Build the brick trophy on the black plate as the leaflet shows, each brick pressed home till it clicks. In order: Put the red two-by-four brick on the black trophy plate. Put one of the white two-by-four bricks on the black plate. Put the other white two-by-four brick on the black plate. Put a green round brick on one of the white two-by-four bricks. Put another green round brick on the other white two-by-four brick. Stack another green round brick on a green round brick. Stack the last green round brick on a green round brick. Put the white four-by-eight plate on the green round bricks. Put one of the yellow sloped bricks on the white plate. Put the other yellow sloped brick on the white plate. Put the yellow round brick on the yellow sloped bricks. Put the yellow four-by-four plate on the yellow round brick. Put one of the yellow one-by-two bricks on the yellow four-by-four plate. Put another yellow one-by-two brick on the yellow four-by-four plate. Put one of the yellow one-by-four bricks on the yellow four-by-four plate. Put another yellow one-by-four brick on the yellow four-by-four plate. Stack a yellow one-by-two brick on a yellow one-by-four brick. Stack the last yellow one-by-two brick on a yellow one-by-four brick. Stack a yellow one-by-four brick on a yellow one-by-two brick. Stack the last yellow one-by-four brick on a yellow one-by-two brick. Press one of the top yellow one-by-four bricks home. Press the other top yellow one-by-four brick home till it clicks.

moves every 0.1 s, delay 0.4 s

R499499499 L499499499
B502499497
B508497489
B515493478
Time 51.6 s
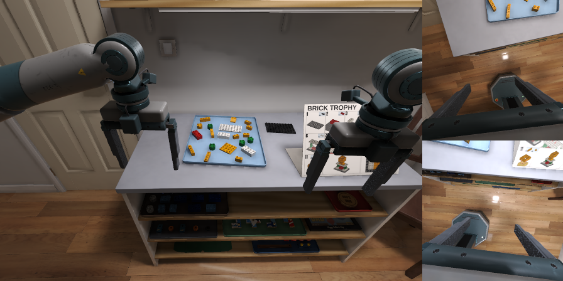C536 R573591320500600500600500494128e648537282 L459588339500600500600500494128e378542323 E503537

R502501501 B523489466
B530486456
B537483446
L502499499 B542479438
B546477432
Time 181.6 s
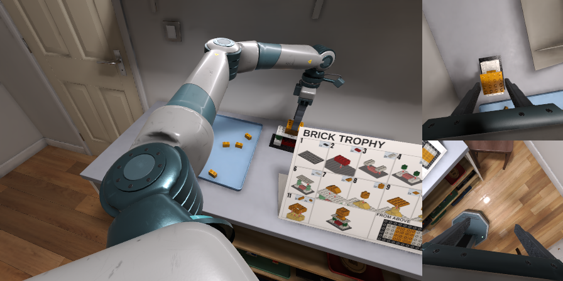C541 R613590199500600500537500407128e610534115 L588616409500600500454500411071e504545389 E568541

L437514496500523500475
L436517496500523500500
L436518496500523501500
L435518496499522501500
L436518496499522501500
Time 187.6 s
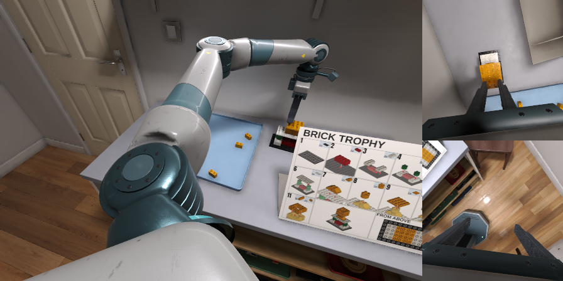C541 R613589199500600500537500407128e610534115 L583615412500600500458500409030e501545390 E568541

hold
L498499499
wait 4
L500499499
L501500499
L501501499
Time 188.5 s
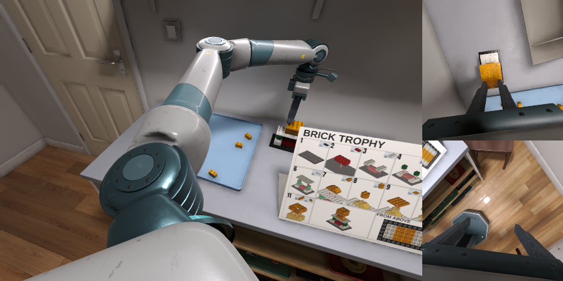C541 R613589199500600500537500407128e610534115 L583615412500600500458500409030e500545390 E568541

L501501499
L500502499
L499502499
L499503499e502499499
L499504500e502499499
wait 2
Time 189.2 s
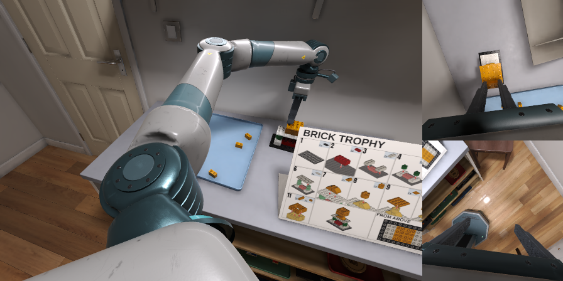C541 R613589199500600500537500407128e610534115 L583616412500600500458500409030e501545390 E568541

L499502500
hold
hold
hold
L499502499
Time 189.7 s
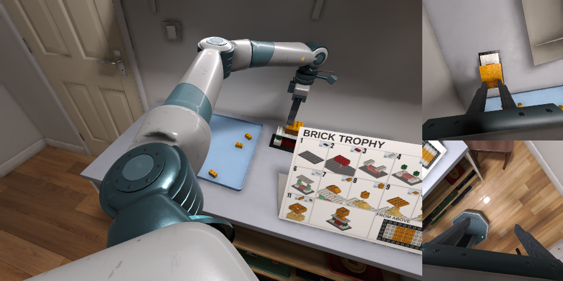C541 R613590199500600500537500407128e610534115 L583617412500600500458500409030e501545390 E568541

L499503499
L499504500
hold
hold
L499501500
L499500500500500500510
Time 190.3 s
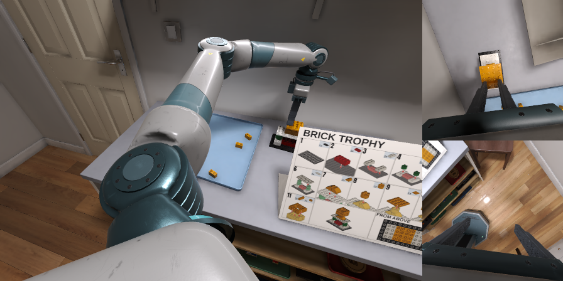C541 R613590199500600500537500407128e610534115 L583617412500600500458500409030e501545390 E568541

L499500500500500500509
hold
hold
L499496498
L499489498
L499481499500502500500
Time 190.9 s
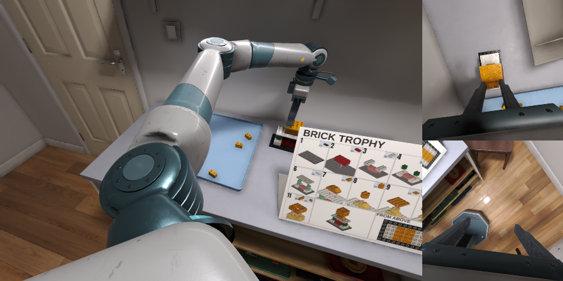C541 R613590199500600500537500407128e610534115 L583618412500600500458500409039e501545390 E568541

L499476499500508500500
L497476500500515500500
L495480500500520500500
L492484501500522500500
L490488501500523500500
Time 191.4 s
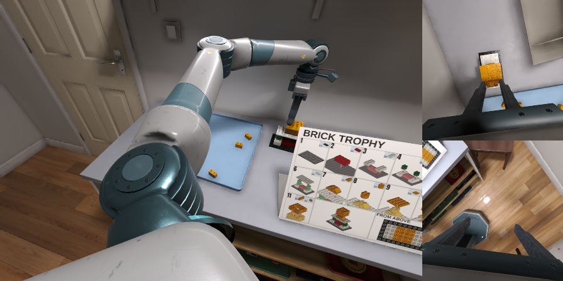C541 R613590199500600500537500407128e610534115 L583614412500600500457500410039e501544390 E568541

L487492502500523500507
L484497502500523500500
L481501503500523500500
L479506503500523500500
L478509503500523500500
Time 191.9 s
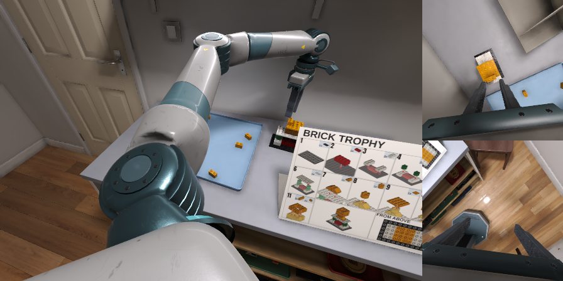C541 R613590199500600500537500407128e610534115 L581607413500600500432500426039e499542390 E568541

L477512504500523500500
L477513504500523500500
L477515504500523500500e479505501
L477516504500523500500
L477516504500523500500
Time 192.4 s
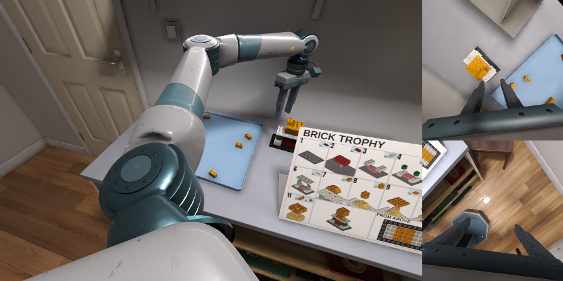C541 R613590199500600500537500407128e610534115 L573609414500600500411500454046e492544391 E568541

L477515504500523500500
L477516504500523500500
L477516504500523500500
L477516503500523500500
L477516504500523500500
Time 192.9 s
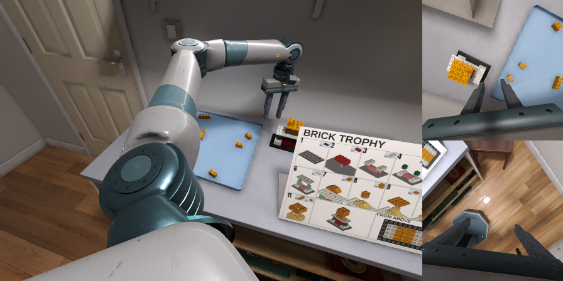C541 R613589199500600500537500407128e610534115 L562617417500600500400500490046e481547392 E568541

L478517504500523499500
L479518504500523500500
L480518503500523500500
L482517503500523500500
L484516502500523500500
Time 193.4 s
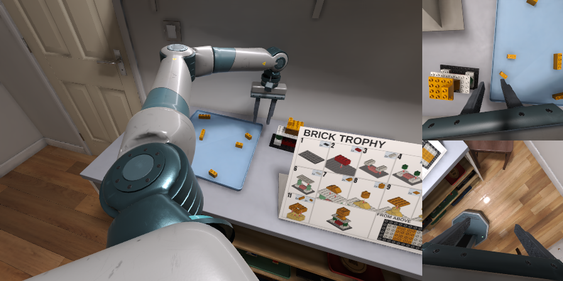C541 R613589199500600500537500407128e610534115 L553624419500600500403500525046e472551392 E568541

L487515501500523500500
L490514500500523500500
L493513500500523500500
L495511500500523500500
L497508500500522499500e501500499
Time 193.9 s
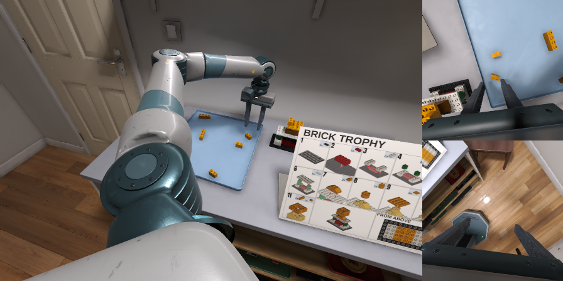C541 R613589199500600500537500407128e611534115 L546632421500600500417500556046e466553392 E568541

L497507499500518500500e501499500
L498506499500513500500e502499500
Le503501500
hold
L500499499
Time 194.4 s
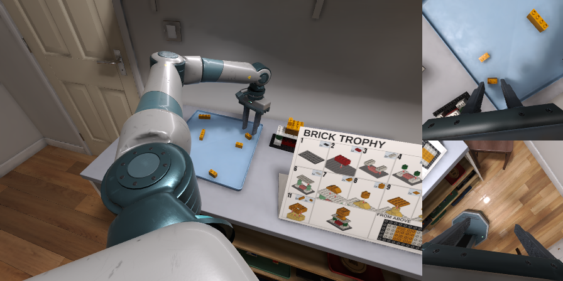C541 R613590199500600500537500407128e611534115 L544637421500600500438500578046e465555392 E568541

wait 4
L500498499
hold
hold
L500502498
L500507497
L500512497
L500514498
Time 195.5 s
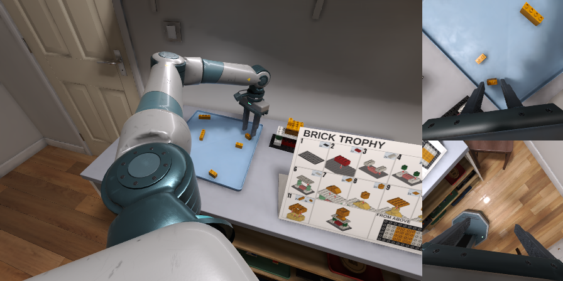C541 R613590199500600500537500407128e611534115 L544639421500600500445500583046e465555392 E568541

L500513499
L499509499
L499505499
hold
hold
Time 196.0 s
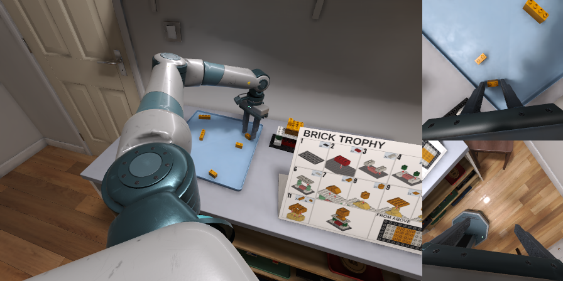C541 R613590199500600500537500407128e611534115 L544644421499600500445500583046e466556392 E568541

L500499499501500499460
L500498499501500500460
L500498499500500500469
L500498499500500500500
hold
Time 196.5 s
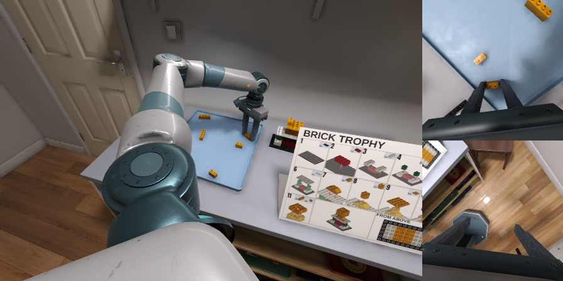C541 R613590199500600500537500407128e611534115 L544645421500600500445500583044e467556392 E568541

L499499499
hold
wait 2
L500490499500503500500
L502480498500506500500
L509467497500511500500
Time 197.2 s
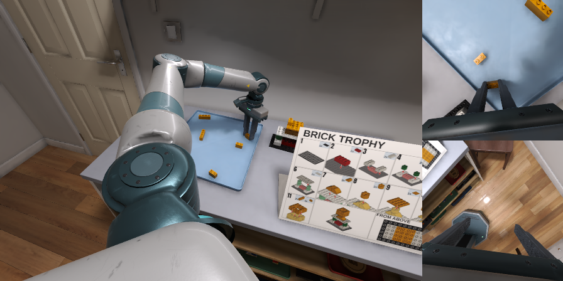C541 R613590199500600500537500407128e611534115 L544645421500600500445500583030e466556392 E568541

L517459494500515500500
Re501501501 L529454491500518500500e523486502
L538454489500519500500e534485503
L545455487500520500500e542482502
L547458486500520500500
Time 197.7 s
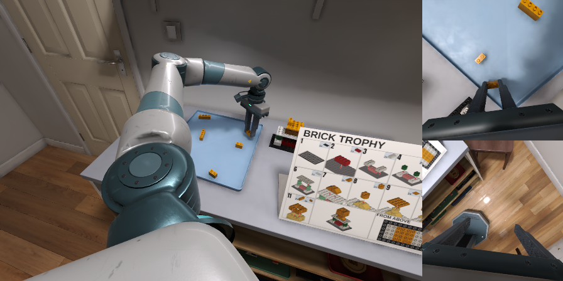C541 R613590199500600500537500407128e611534115 L546639420500600500452500588030e466556392 E568541

L548459486500520500500
L549460485500520500500
L550460485501520500500
L550462485501520500500
L548468486500520500500
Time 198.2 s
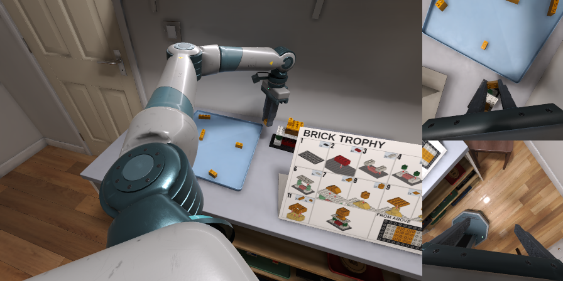C541 R613590199500600500537500407128e611534115 L562620416500600500479500598030e479549392 E568541

L545479487500519500500
L538498489500519499500
L529515491501520499500
L518526494500520499500
L509528497500519500500
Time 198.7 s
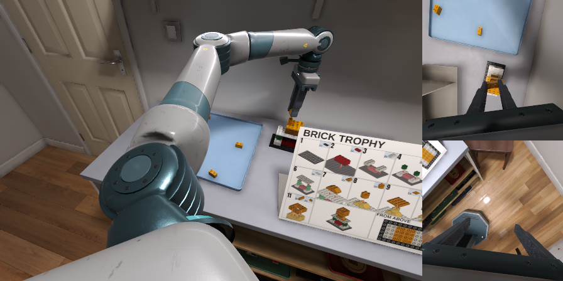C541 R613590199500600500537500407128e610534115 L584605410499600500508500600030e499542390 E568541

L503523499500514500500
L500516499500509500500
hold
L499502499
hold
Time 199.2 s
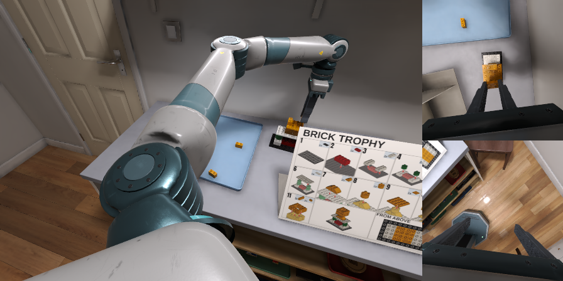C541 R613589199500600500537500407128e610534115 L594612407499600500536500593030e510544387 E568541

hold
L500500499500501499500
L500501499
L499503499
L499503499501501500500
L499504499
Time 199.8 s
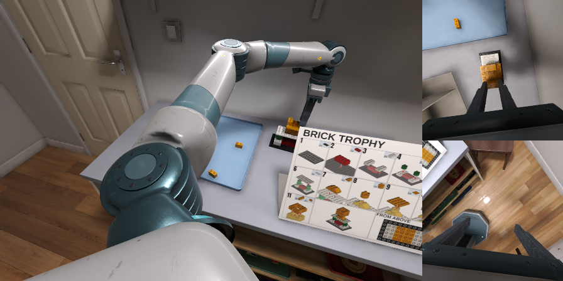C541 R613589199500600500537500407128e610534115 L594615407500600500541501591030e511546387 E568541

L499504499
L499504499
hold
hold
L499501499
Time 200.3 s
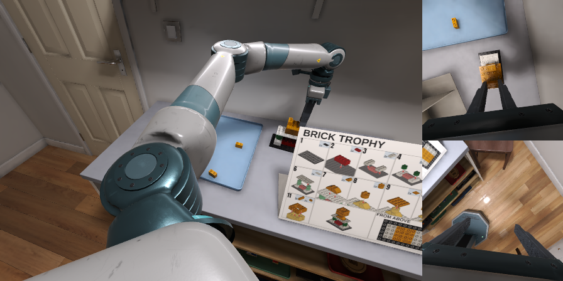C541 R613589199500600500537500407128e610534115 L594617407500600500543500590030e511546388 E568541

hold
hold
L499502499e505499499
L499503499e504499499
L499503499
L499503499
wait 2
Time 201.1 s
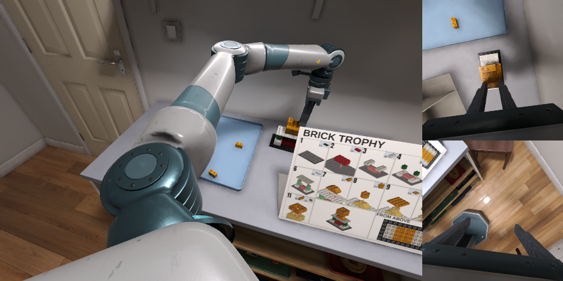C541 R613590199500600500537500407128e610534115 L594617407500600501543499590030e511547388 E568541

L499502499
L499500499499500500510
L499500499499500500509
hold
hold
L499496499
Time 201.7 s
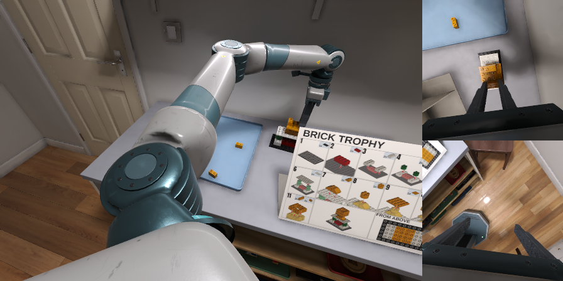C541 R613590199500600500537500407128e610534115 L594618407500600501543500590031e511546388 E568541

L499489499
L498481500
L491475501501499500500
L481475502501498500500
L465483504500497500500
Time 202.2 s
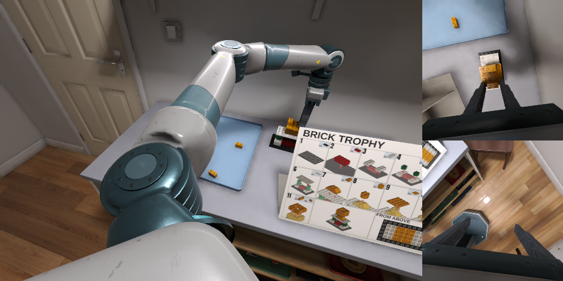C541 R613590199500600500537500407128e610534115 L594617407500600500543500590039e511546387 E568541

L451493506500496500500
L441504509499496500500
L437509509500496500539
L435513510500496500500
L435514509500496501500
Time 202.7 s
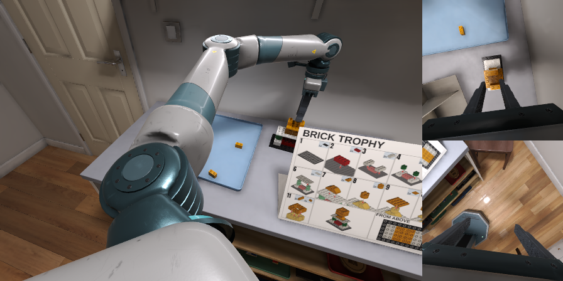C541 R613590199500600500537500407128e610534115 L584609408500600500540500592039e500544390 E568541

L435515509499497501500
L436514509499497500500
L435514509500497500500
L435514509500496500500
L435515509500496501500
